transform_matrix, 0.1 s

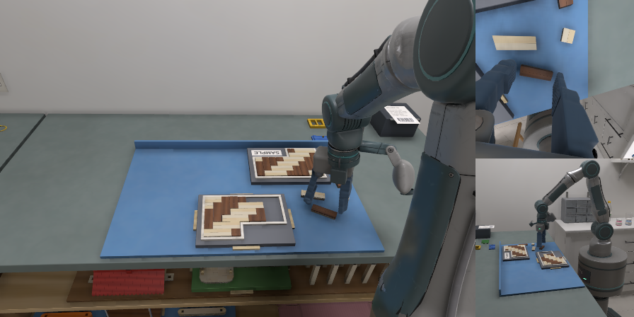R 395 -170 47, -12 -13 -98, -68 -71 18, 64. Base. Camera -37 245 597, 75 -26 -61, -30 -95 4
matrix: 0.723 -0.681 -0.119 0.395 -0.691 -0.711 -0.132 -0.170 0.005 0.177 -0.984 0.047; gripper: 0.064
base: 0.000 0.000 0.000

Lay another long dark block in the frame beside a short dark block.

matrix: 0.722 -0.682 -0.119 0.396 -0.692 -0.710 -0.132 -0.170 0.005 0.178 -0.984 0.038
